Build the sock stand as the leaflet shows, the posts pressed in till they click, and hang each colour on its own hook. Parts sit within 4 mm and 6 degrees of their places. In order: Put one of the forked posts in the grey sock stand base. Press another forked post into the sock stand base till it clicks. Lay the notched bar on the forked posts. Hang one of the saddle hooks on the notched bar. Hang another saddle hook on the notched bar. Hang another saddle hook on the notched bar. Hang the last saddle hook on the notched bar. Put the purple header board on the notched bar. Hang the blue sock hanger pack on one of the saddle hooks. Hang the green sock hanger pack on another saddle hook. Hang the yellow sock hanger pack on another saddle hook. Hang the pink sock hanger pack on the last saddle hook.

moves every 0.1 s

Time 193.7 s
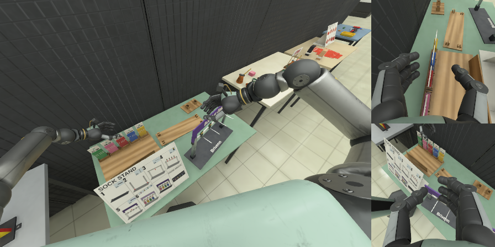C552 R521599342429569516512489599021t500480645i523518647m500518646r477518647e628573289 L384665366555562556568506427065t500548645i523465647m500465647r477465647e370590259 E488551

L503515503500498506500t500490500i500512500m500512500r500512500
Lt500490500i500512500m500512500r500512500
L501500499t500490500i500512500m500512500r500512500
Lt500489500i500506500m500506500r500506500
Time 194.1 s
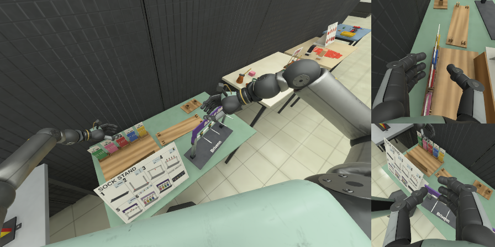C552 R521599342429569516512489599021t500480645i523518647m500518646r477518647e628573289 L384668367552564557569508428041t500537645i523479647m500479647r477479647e371592260 E488551

L501499499t500488500i500506500m500506500r500506500
Lt500488500
Lt500487500
Lt500496499i500503499m500503499r500503499
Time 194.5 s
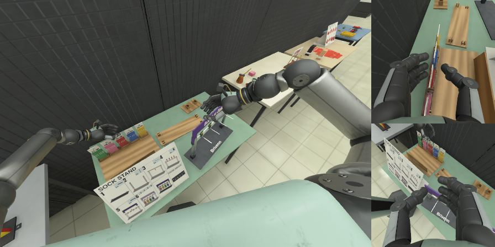C552 R521599342429569516512489599021t500480645i523518647m500518646r477518647e628573289 L384668367552564557569508428024t500524645i523483647m500483647r477483647e371592260 E488551

L501498498t500486495i500508497m500508497r500508497
L501497497t500497500i500501500m500501500r500501500
Lt500498500
Lt500493498i500502499m500502499r500502499
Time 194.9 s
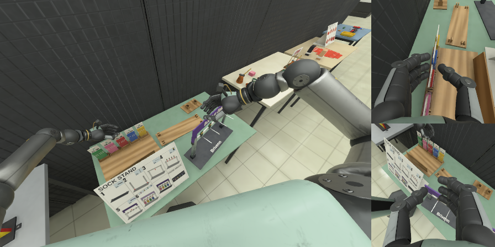C552 R521599342429569516512489599021t500480645i523518647m500518646r477518647e628573289 L384668366552564557569508428016t500519644i523485646m500485646r477485646e370592259 E488551

Lt500499501i500498500m500498500r500498500
hold
L503502502500501501500i500497501m500497501r500497501
L507508509
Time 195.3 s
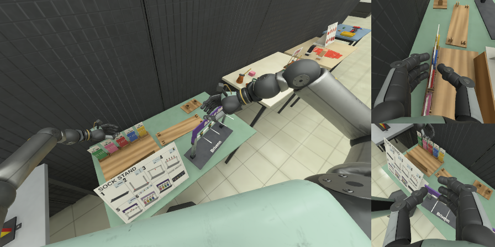C552 R521599342429569516512489599021t500480645i523518647m500518646r477518647e628573289 L385669368552564557569509428016t500518645i523484646m500484646r477484646e371592260 E488551

L512513514500501501500
L515515515500501501500
L516515513
L514513510
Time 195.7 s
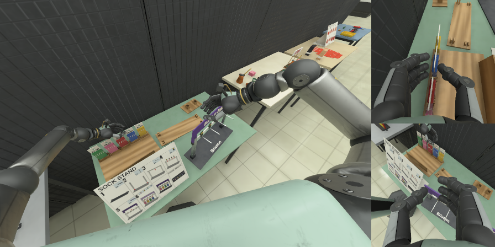C552 R521599342429569516512489599021t500480645i523518647m500518646r477518647e628573288 L391676374552564556568509427017t500518645i523484646m500484646r477484646e378594269 E488551

L510510506
L506505503
L502501500
hold
hold
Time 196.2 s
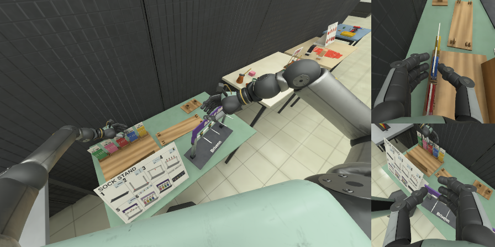C552 R521599342429569516512489599021t500480645i523518647m500518646r477518647e628573288 L393678376552565556568509427017t500518645i523484646m500484646r477484646e382595273 E488551

Lt500497500i500503500m500503500r500503500
Lt500495500i500504500m500504500r500504500
Lt500495500i500505500m500505500r500505500
Lt500495500i500505500m500505500r500505500
Lt500495500i500505500m500505500r500505500
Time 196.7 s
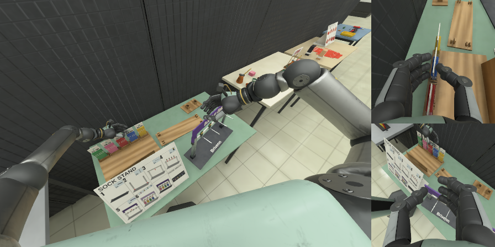C552 R521599342429569516512489599021t500480645i523518647m500518646r477518647e628573288 L393678376552565556568509427007t500514645i523488646m500488646r477488646e382595273 E488551

Lt500495500i500505500m500505500r500505500
Lt500495500i500505500m500505500r500505500
Lt500495500i500505500m500505500r500505500
L501494498t500497498i500501499m500501499r500501499
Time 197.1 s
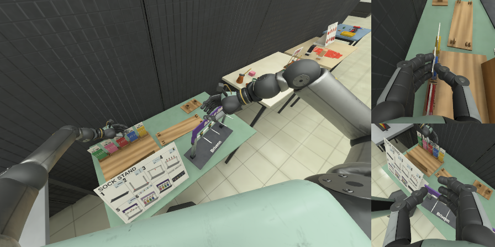C552 R521599342429569516512489599021t500480645i523518647m500518646r477518647e628573288 L393678376552565556568509427000t500510645i523494647m500493647r477493647e382595273 E488551

L501485498t500493496i500502498m500503498r500502498
L502473497t500490494i500502498m500505497r500504497e483491487
L503463493r500504498
L506458484t500491496i500503499m500507497
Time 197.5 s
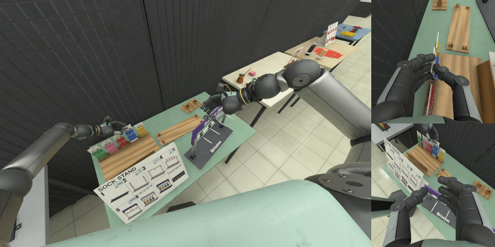C552 R521599342429569516512490599021t500480645i523518647m500518646r477518647e628573288 L393668374552565556568509427000t500507644i523495645m500492647r477494645e375592265 E488551

L511459472t500492497
L515461464
L516462460t500493497
L515463459
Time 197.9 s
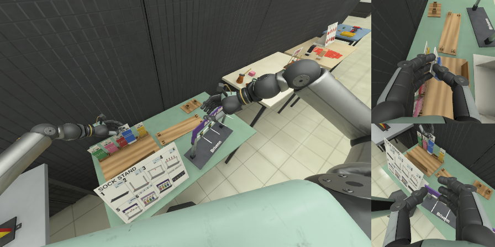C552 R521599342429569516512489599021t500480645i523518647m500518646r477518647e628573289 L399651361551565557568509428000t500507644i523496645m500492647r477494645e363588246 E488551

L514464460499501499500
L513463461e484473466
L511462462
L508461462
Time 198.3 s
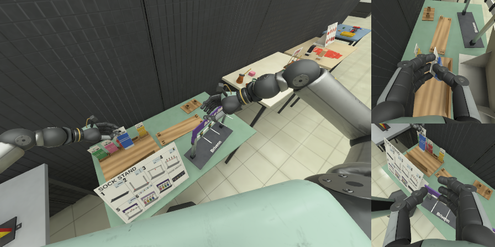C552 R521599342429569516512489599021t500480645i523518647m500518646r477518647e628573289 L404635344551565556568509427000t500507644i523496645m500492647r477494645e356576230 E488551

L506458462
L504457464
L502456465
L500457468
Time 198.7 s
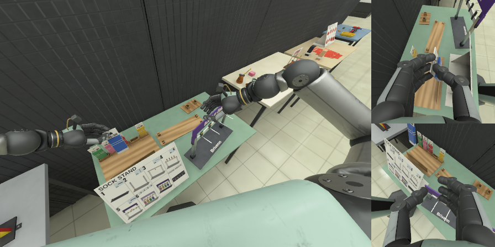C552 R521599342429569516512489599021t500480645i523518647m500518646r477518647e628573289 L405617329552565556568509427000t500507644i523496645m500492647r477494645e353557215 E488551

L500456469
L502461472
L503468475e510465474
L502478483
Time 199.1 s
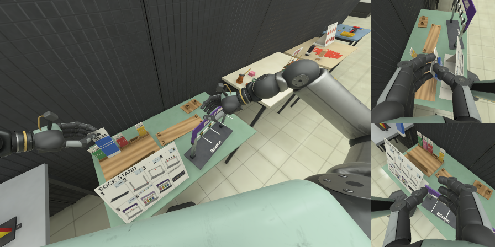C552 R521599343429569516512489599021t500480645i523518647m500518646r477518647e628573289 L406601317552565556568508427000t500507644i523496645m500492647r477494645e356536202 E488551

L501489492
L500498498500500500500i500504498m500508497r500502500
hold
L500500499
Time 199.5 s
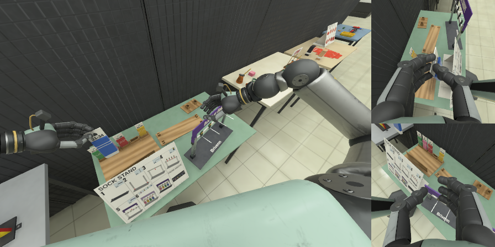C552 R521599343429569516512489599021t500480645i523518647m500518646r477518647e628573289 L406598315552565556568509427000t500507644i523496645m500492647r477494646e357533200 E488551

L501499498 B499499498
B495495489
B488489476
B480484463
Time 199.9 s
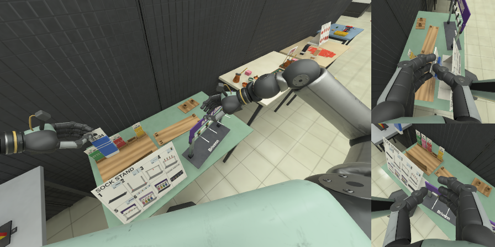C552 R521599342430569516512490599021t500480645i523518647m500518646r477518647e630573288 L406598315552565556568508427000t500507644i523496645m500492647r477493646e359533199 E488551

Lm500509496r500504498 B474479452
B469475442
B465472435
B462470430
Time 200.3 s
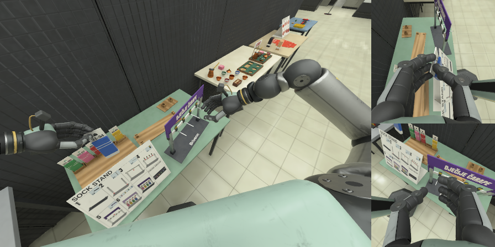C552 R521599342429569516512489599021t500480645i523518647m500518646r477518647e628573288 L406598315552565556568509427000t500507644i523496645m500492646r477494646e357533199 E488551

B460468424
B460468424
B460469425
B462471429
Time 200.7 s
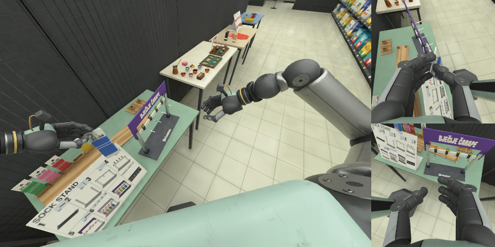C552 R521599342429569516512490599021t500480645i523518647m500518646r477518647e628573288 L406598315552565556568508427000t500507644i523496645m500492646r477494646e357533199 E488551

B466474436
B471476444
B477481456
B483485466
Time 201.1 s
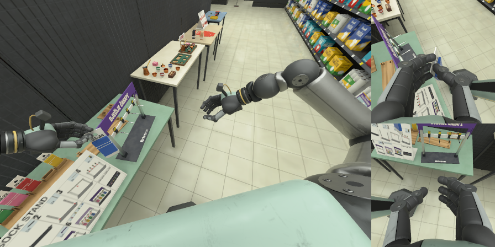C551 R520599343429568516512489599021t500480645i523518647m500518646r477518647e626573290 L405598315552565556568509427000t500507644i523496645m500492646r477494646e356533201 E488551

B490491479
Lt500494497r500503499
hold
hold
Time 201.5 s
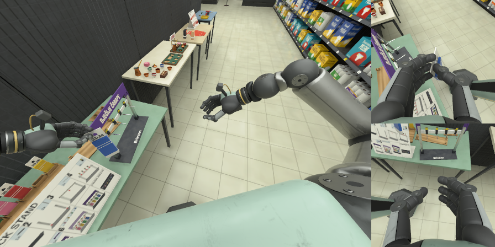C552 R520599343429569516512489599021t500480645i523518647m500518646r477518647e627574290 L405598315552565556568509427000t500508644i523497645m500492646r477494646e356533201 E488551

hold
hold
hold
hold
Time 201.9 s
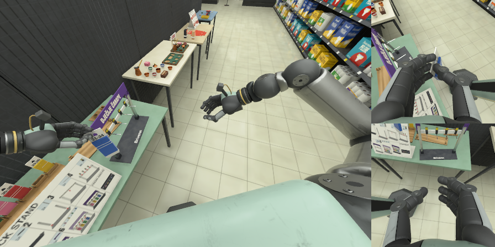C552 R521599343429569516512489599021t500480645i523518647m500518646r477518647e628573289 L406598315552565556568509427000t500508644i523497645m500493646r477494646e357533200 E488551

hold
hold
hold
E503499
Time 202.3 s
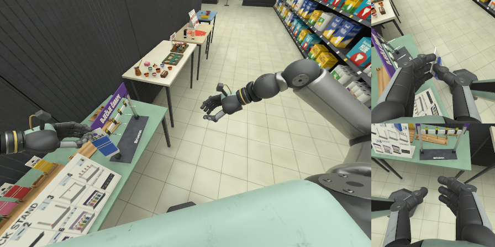C552 R521599343429569516512489599021t500480645i523518647m500518646r477518647e628573289 L406598315552565556568509427000t500508644i523497645m500493646r477494646e357533200 E488551

E520496
E550490
E584482
E613476
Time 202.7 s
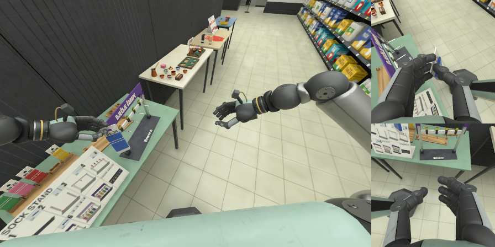C549 R540600337433569528529489595021t500480645i523518647m500518646r477518647e636574266 L422599329561565546554509416000t500508644i523497645m500493646r477494646e354534224 E497549

E629473
E628474
E613477
E582483
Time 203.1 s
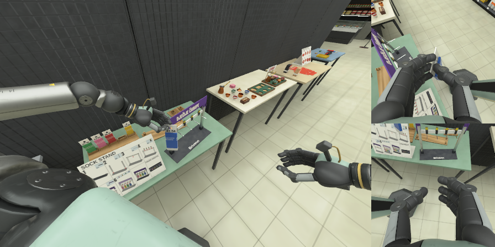C543 R588602298457569559574489567021t500480645i523518647m500518646r477518647e634576187 L483601353576565508503509400000t500508644i523497645m500493646r477494646e371536298 E529543

hold
hold
hold
hold
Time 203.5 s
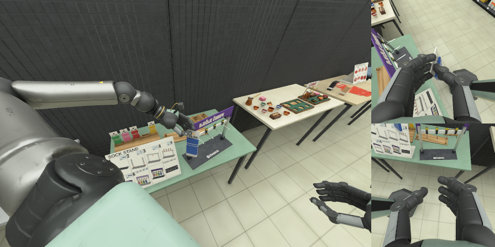C541 R598603283467569565583489554021t500480645i523518647m500518646r477518647e625577166 L503601353576565496487509401000t500508644i523497645m500493646r477494646e383537317 E538541

hold
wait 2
L503494508500499500500
L508491519501499500500
L517495529501498500500
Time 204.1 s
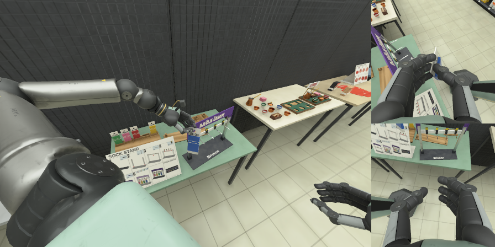C541 R598603282467569565584489554021t500480645i523518647m500518646r477518647e625577166 L505600357576565497488509401000t500508644i523497645m500493646r477494646e385540321 E538541

L526501536501497500500
L532506538502496500500t500494498
L535510536502496501500
L537512532503495501500
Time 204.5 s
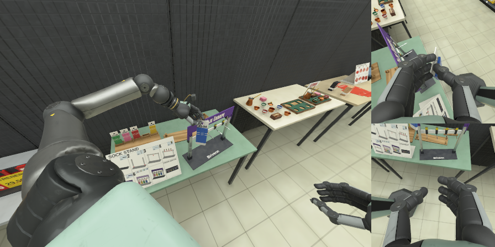C541 R598603282467569565584489554021t500480645i523518647m500518646r477518647e625577166 L518602373576565502493510401000t500508644i523497645m500493646r477494646e399568335 E538541

L538513529504494501500e544533524
L538516526504493501500
L539518525504492501500
L539521522504491501500
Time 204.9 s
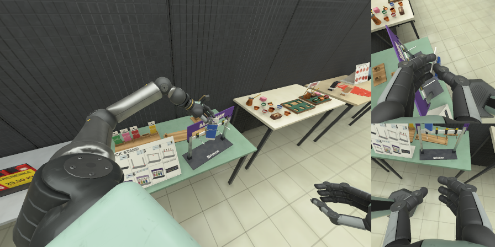C541 R598603282467569565584489554021t500480645i523518647m500518646r477518647e625577166 L535609386575566511502515401000t500508644i523497645m500493646r477494646e418580344 E538541

L539524520505490500500i500504498m500509495
L539527515506490500500
L539529510506489501500
L538532505506487501500
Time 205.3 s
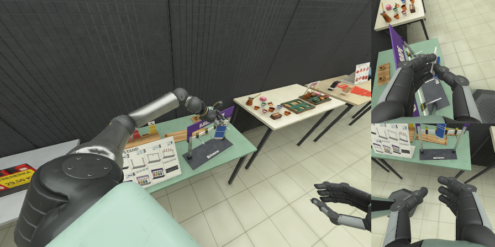C541 R598603282467569565584489554021t500480645i523518647m500518646r477518647e625577165 L552621393571565526516521404000t500508644i523497644m500493646r477494646e434590346 E538541

L536535500507487501500
L534539495507486501500e529525492
L531540492507485500500e528525489
L526543493507485500500e527525487
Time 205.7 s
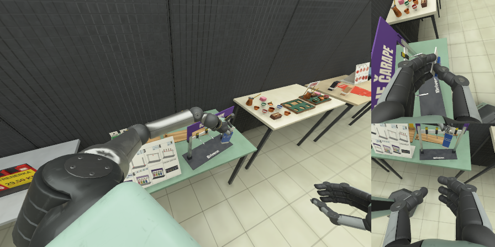C541 R597603282467569565584489554021t500480645i523518647m500518646r477518647e624577165 L568638393563563545534530411000t500508644i523497644m500493646r477494646e446600343 E538541

L522546496508484501500e529522487
L515542508508485501500e531515490
L510534521507486500500e532508493
L506523526506489500500
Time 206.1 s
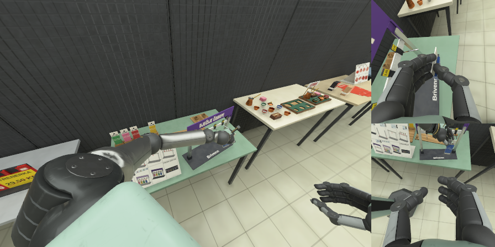C541 R598603282467569565584489554021t500480645i523518647m500518646r477518647e624577166 L576656396550559563552538423000t500508644i523497644m500493646r477494646e460607339 E538541

L502513524504493500500
L499505516502496500500
L498500507
L498499501501499499500
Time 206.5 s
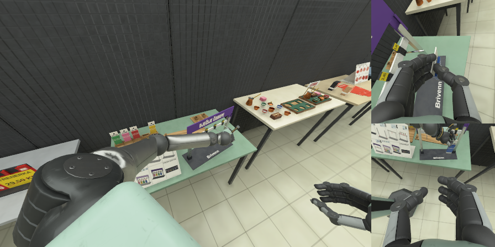C541 R597603282467569565584489554021t500480645i523518647m500518646r477518647e624576165 L577660403545557568557541428000t500508644i523497644m500493646r477494646e465607337 E538541

hold
hold
hold
hold
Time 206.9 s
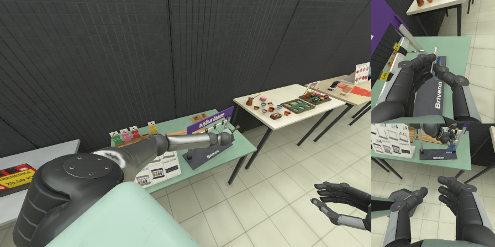C541 R597603282467569565584489554021t500480645i523518647m500518646r477518647e624577165 L577660404545556569557541429000t500508644i523497644m500493646r477494646e465607338 E538541

hold
L498499500
hold
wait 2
L502500505499499500500
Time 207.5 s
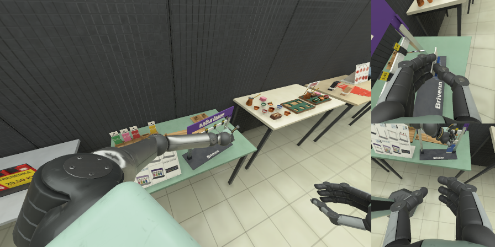C541 R597603282467569565584489554021t500480645i523518647m500518646r477518647e624577165 L577660404545556569557541429000t500508644i523497644m500493646r477494646e465607338 E538541

L505501510497499499500
L507501512497498498500
L506501513497498498500
L506500513497498498500
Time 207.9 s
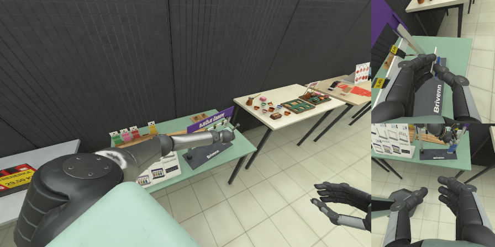C541 R597603282467569565584489554021t500480645i523518647m500518646r477518647e624577165 L580662409545558568560537429000t500508644i523497644m500493646r477494646e471607337 E538541

L504500513498499498500
L501501513498499499500
L497500513499499499500e510493502
L493499513
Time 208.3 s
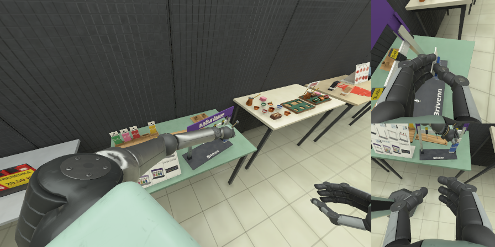C541 R597603282467569565584489554021t500480645i523518647m500518646r477518647e624576165 L581662415545559567562534429000t500508644i523497644m500493646r477494646e476605337 E538541

L490499512
L489499512
L490498512
L490499512
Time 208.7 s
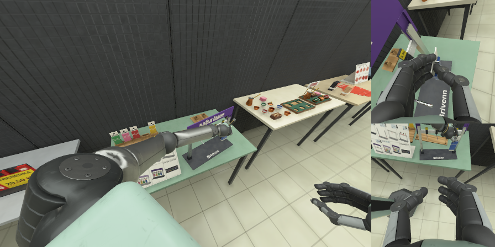C541 R597603282467569565584489554021t500480645i523518647m500518646r477518647e624576165 L577662420545559567562534429000t500508644i523497644m500493646r477494646e475604338 E538541

L491499511
L491500510m500508497
L493501508
L495501504
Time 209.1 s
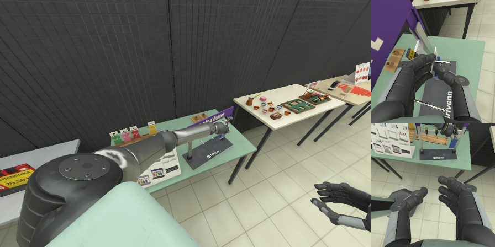C541 R597603282467569565584489554021t500480645i523518647m500518646r477518647e624576165 L574663425545559567562534429000t500508644i523497644m500493646r477494646e475603338 E538541

hold
L499499499
hold
L499499499
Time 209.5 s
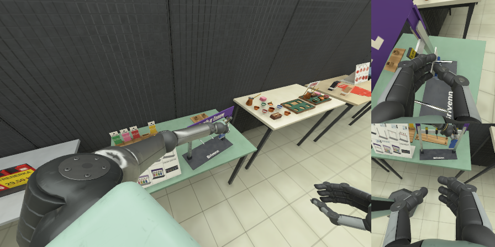C541 R597603282467569565584489554021t500480645i523518647m500518646r477518647e624576165 L574663425545559567562534429000t500508644i523497644m500493646r477494646e476603338 E538541

hold
Lt500495498i500502499m500506497r500502499
Lt500498499i500501499m500502499r500501499
Lt500501500i500499500m500499500r500499500
hold
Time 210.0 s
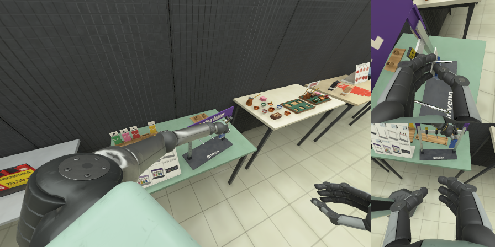C541 R597603282467569565584489554021t500480645i523518647m500518646r477518647e624576165 L574663425545559567562534429000t500509645i523496645m500492646r477493646e476603338 E538541

Lt500501500i500499500m500499500r500499500
Lt500501500i500499500r500498500
Lt500504500i500497500m500497500r500496500
Lt500508500i500492501m500493499r500493500
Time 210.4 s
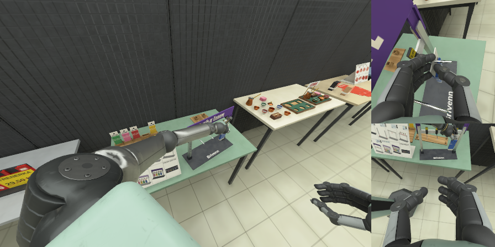C541 R597603282467569565584489554021t500480645i523518647m500518646r477518647e624576165 L574663425545559567562534429002t500510645i523495645m500490647r477492646e476603338 E538541

Lt500508500i500490501m500493500r500492500
Li500491501m500495500
Li500494501
hold
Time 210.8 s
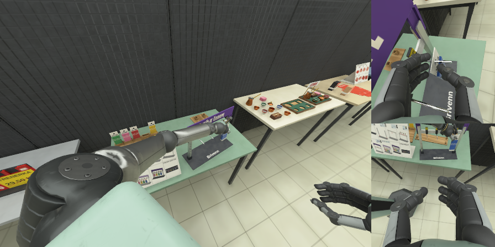C541 R597603282467569565584489554021t500480645i523518647m500518646r477518647e624576165 L574663425545559567562534429016t500517645i523485646m500484646r477484646e476603338 E538541

L497498498
L492491493
L487482487e476500506
L488474479e473499507
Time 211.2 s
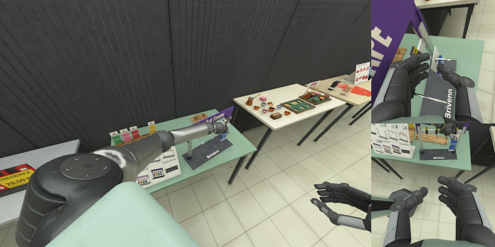C541 R597603282467569565584490554021t500480645i523518647m500518646r477518647e624576165 L571660422545559567562534429016t500518645i523484646m500484646r477484646e469604340 E538541

L494468473
L501463474
L506459479
L506454489499500500500e503492505
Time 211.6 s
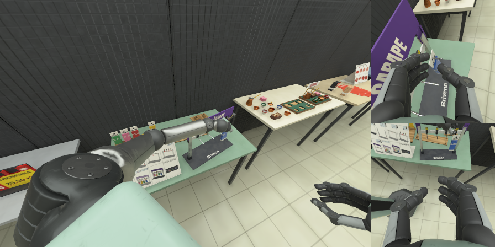C541 R598603282467569565584489554021t500480645i523518647m500518646r477518647e625577165 L572644412545559567562534429016t500518645i523484646m500484646r477484646e462603341 E538541

L503452500e507488507
L499453510e509486507
L497454516e511485507
L494456519e511484507
